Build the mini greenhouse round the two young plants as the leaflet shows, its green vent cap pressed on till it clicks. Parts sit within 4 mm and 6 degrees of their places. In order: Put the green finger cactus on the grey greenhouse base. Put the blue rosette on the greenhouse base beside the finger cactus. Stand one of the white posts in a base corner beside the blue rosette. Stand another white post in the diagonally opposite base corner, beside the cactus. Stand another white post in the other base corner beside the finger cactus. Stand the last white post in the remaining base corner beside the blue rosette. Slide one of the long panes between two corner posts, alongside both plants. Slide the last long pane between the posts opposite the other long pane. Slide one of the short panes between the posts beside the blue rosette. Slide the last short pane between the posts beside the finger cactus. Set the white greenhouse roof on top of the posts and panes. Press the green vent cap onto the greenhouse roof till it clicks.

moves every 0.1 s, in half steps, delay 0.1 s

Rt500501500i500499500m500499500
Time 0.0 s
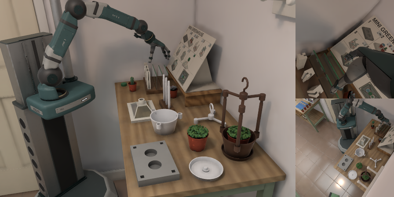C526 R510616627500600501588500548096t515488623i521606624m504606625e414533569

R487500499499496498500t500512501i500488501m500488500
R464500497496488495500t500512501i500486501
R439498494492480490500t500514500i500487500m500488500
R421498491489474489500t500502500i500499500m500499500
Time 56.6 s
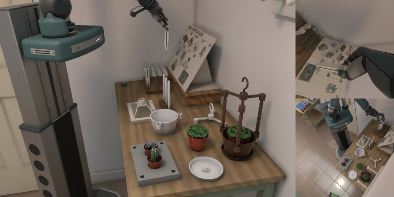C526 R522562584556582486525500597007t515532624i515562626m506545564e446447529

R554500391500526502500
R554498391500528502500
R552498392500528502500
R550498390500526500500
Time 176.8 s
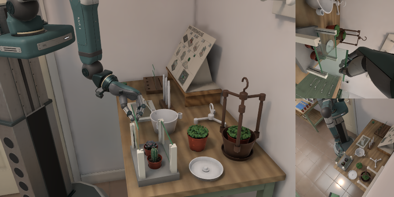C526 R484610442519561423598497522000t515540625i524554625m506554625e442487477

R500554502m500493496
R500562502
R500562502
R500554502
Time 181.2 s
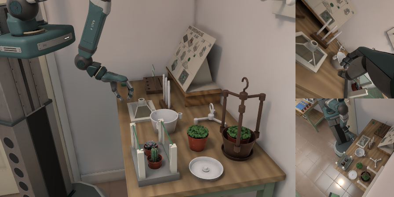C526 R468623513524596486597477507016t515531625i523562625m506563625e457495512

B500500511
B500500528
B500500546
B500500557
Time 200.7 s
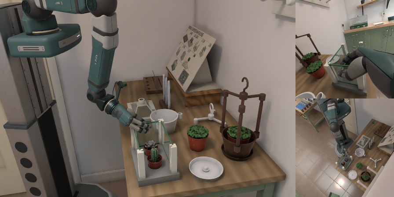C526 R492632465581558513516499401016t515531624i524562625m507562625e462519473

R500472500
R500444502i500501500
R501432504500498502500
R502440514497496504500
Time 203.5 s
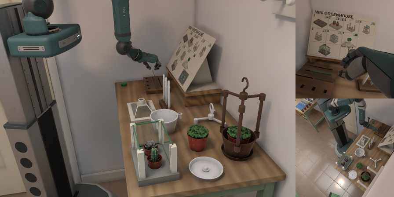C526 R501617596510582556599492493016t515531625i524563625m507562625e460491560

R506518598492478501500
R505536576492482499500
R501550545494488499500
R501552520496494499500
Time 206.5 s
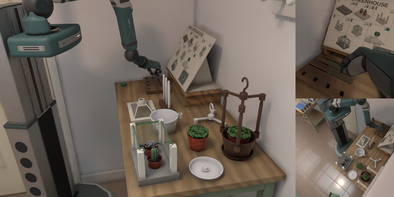C526 R502636615501587550599492511000t515541624i524555626m506555625e458508571

R498476500
R496454497
R498440484500502500500
R499436465500506500500
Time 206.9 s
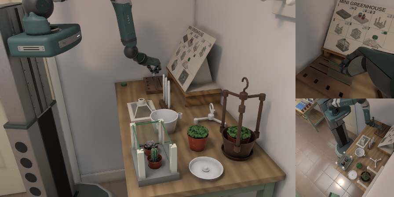C526 R502630615502587550599492511000t515541624i524554625m506555625e457504571

R504432444500510500500
R507430426500514502500
R509426416500516502500
R507426412500518502500
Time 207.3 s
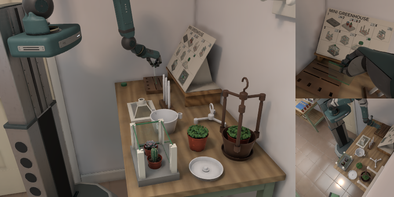C526 R503615603505587550600493503000t515541624i524554625m506555625e457489564

R509426412500518502500
R509426412500518502500
R509426412500518502500
R509428412500518500500
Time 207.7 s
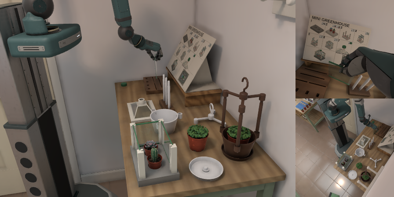C526 R505600585510587549599494490000t515541624i524554625m506555625e454474552

R508432408500520500500
R508440404500522502500
R507448398500524502500
R506460392500526502500
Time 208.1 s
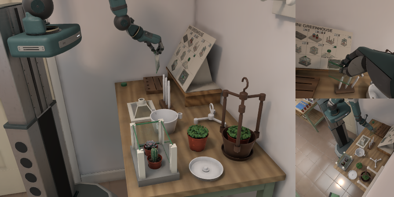C526 R506585563518587547596495473000t515541624i524554625m506555625e445458536

R503472387500526502500
R501484385500528502500
R501494383500528500500
R501500383500528500500
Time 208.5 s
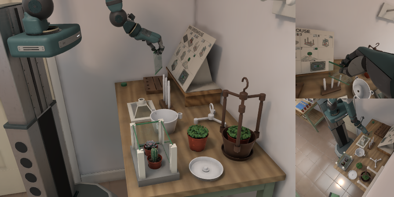C526 R507581543525587544590496457000t515541624i524554625m506555625e442454528

R500502381500528502500
R500500381500528502500
R500500381500530502500m500494497
R500500381500530500500
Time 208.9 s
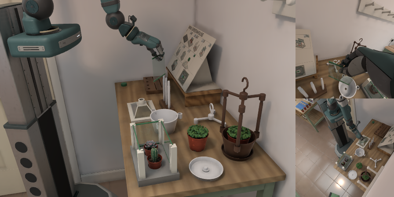C526 R507581517533587537578497438000t515541624i524554625m506555625e441453515

R500502381500528500500
R500502381500528500500
R498504380500528502500
R496506380500528502500
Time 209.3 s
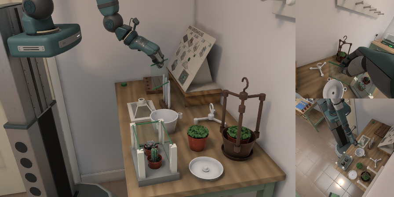C526 R507581497539587531566497425000t515541624i524554625m506555625e441454508

R496510380500526500500
R493516382500526500500
R491524383500526500500
R489530385500524502500
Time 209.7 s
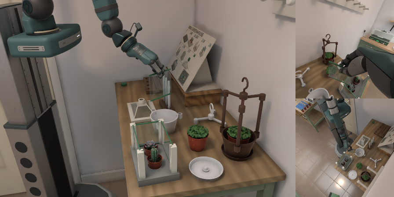C526 R506585470544587524549499413000t515541624i524554625m506555625e441458495

R487534387500522502500
R487538387500522500500
R484540388500522500500
R484540390500520500500
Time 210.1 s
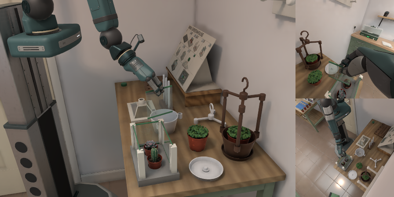C526 R504591451546587518537499407000t515541624i524554625m506555625e442463486

R484540390500520500500
R485538395500518500500
R487532411500514500500
R488524433500510500500
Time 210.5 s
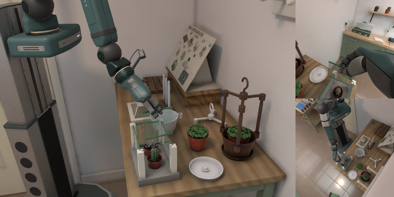C526 R502600427548587512523500403000t515541624i524554625m506555625e443474472

R491512462500506500500
hold
hold
hold
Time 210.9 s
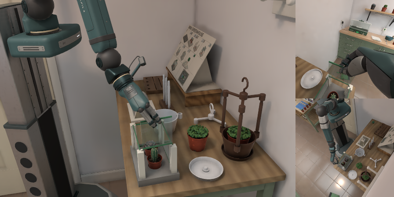C526 R501601423548587510520500402000t515541624i524554625m506555625e442476470

hold
hold
hold
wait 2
R494500501499504496500
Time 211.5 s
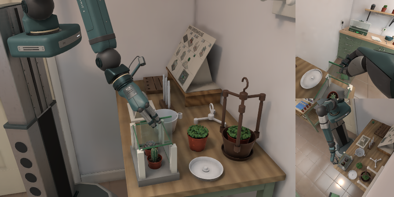C526 R501601423548587510520500402000t515541624i524554625m506555625e442476469

R488500502500508490500
R488504502
R496506499
R500508500
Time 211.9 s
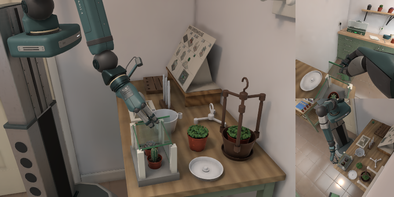C526 R499602423552585508517499401000t515541624i524554625m506555625e442477469

R500508500
R498508500
R498506500
R498506500
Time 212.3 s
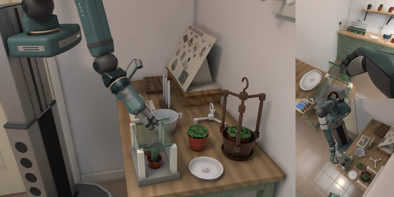C526 R499603423552585508517499401000t515541624i524554625m506555625e442478468

R500510500
R502516500
R502518500
hold
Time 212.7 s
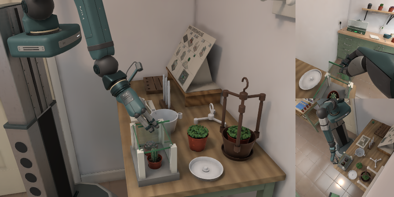C526 R499606423552585508517499401000t515541624i524554625m506555625e444481467

R500504500
hold
hold
R502516500500500498500
R504534501500502498500
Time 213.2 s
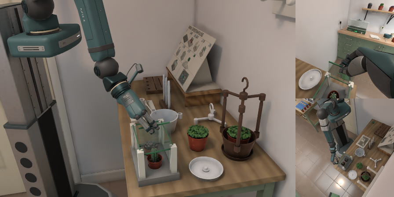C526 R499607423552585508517499401000t515541624i524554625m506555625e444481467

R506544501500502498500
R506546501500502498500
R502554500
R500562500
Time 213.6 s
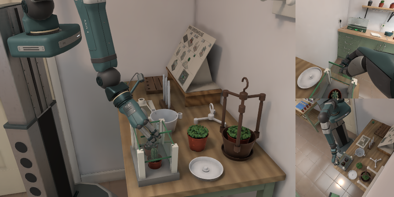C526 R501616423554584508516499401000t515541624i524554625m506554625e447489465

R500562500
R502556502500500498500
R500540500
R500528500
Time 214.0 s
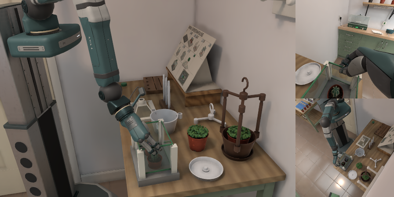C526 R501629423554584508516499401000t515541624i524554625m506554625e449500462

hold
R498506502500500500500
hold
hold
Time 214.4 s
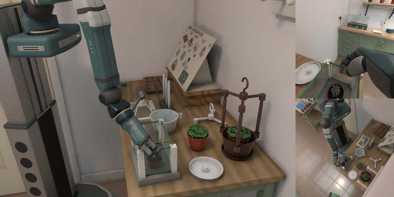C526 R501630423555583508516499401000t515541625i524554625m506554625e450503461

Rt501509497i499496499m500495498
R500506500t500503499i500499499m500498499
Rt500499500i500501500m500501500
Rt500497500i500503500m500503500
Rt500495500i500505500m500505500
Rt500491499i500507500m500508500
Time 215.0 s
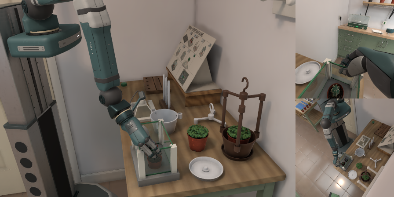C526 R501631423555583508516499401002t515539625i524556625m506556625e450504461

Rt500494499i500505500m500504500
Rt500497500m500502501
hold
hold
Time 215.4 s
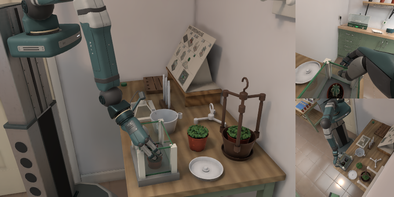C526 R501631423555583508516499401015t515532624i524562625m506562625e450504461

hold
R500482500
R500466500
R500460500
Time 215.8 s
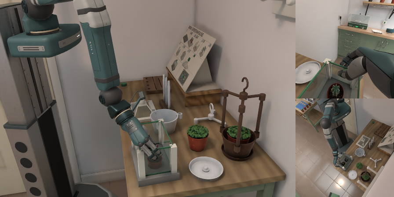C526 R501630423555583508516499401015t515532624i524562625m506562626e450503462

R500466502
R500480500
hold
R500500500
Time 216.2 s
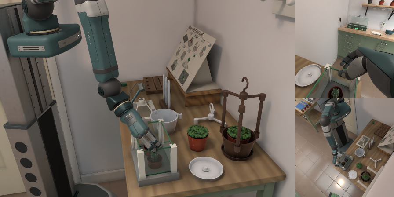C526 R501623423555583508516499401015t515532624i524562625m506562626e449496463

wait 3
Rt500499500i500502501m500499499
Rt499490502i499513503m499493494
Rt499474502i499528502m499482476
Rt500463499i493533499m499483461
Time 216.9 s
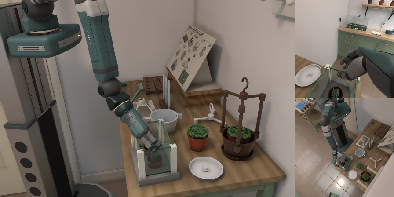C526 R501623423555583508516499401023t515526626i524571628m506556621e449496463

Rt501469497i493528496m501492464
Rt501480497i494516496m501500476
Rt500491498i497507498m501500489
Rm500500495
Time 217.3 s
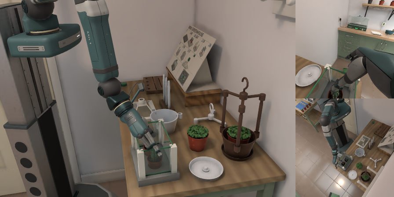C526 R501623423555583508516499401070t515489624i517604624m506544578e449496463

Rm500500498
R498496514500496502500t500512501i499489501
R494492542497490506500t500511501i499487501
R491488572495482507500t500513500i500488500
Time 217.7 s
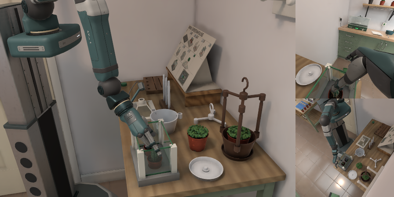C526 R500623426553584509519499402056t515497625i515594626m506544575e449495464

R487484597494476511500t500511500i500490500
R486480609494472513500t500513500i500489500
R487478615494470513500t500513500i500489500
R486480617492468511500t500507500i500495500m500500499
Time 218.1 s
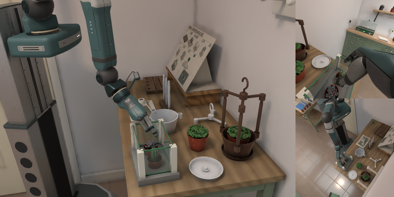C526 R497619444545589513534497406038t515510624i515582626m506544575e451489470

R488482618492466511500t500502500i500496500
R488482618492466511500t500502500
R488480618492464511500i500495500
R487482615492462511500t501514498i502485497m500500498
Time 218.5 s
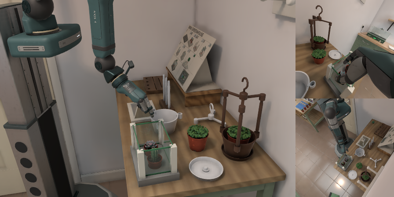C526 R493615471532593517558494419029t515516624i515576626m506544574e456481483

R489484614492462511500t500501500i500501500m500500501
R492492610492462511500i499505500m500500501
R492500608493462509500
R492510604493462507500t500498500
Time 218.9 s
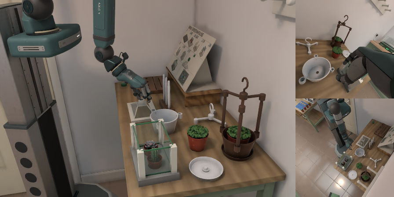C526 R490613490522596518576495436026t515518624i515575625m506544574e458477493

R493518600491462507500
R494528596491460507500
R496536594491460507500
R496542592491462507500
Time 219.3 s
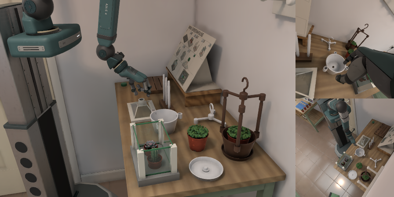C526 R488618509512598516591496459027t515517624i515576625m506544574e464480506

R496544592491462505500
R494546592491462505500
R495546590491462505500
R495546590491462505500
